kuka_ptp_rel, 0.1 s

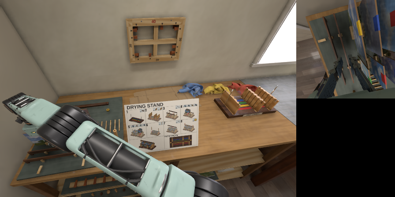R joints -58 68 -10 40 9 72 140, 432 562 122, 1 0 -100, 100 2 1, 24. Torso joints 452. Base. Camera 3 123 745, 74 -11 -67, -15 -99 0

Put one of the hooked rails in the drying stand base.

PTP_REL {A1 -0.01, A2 0.81, A3 0.04, A4 -0.03, A5 0.06, A6 -0.78, A7 0.01}
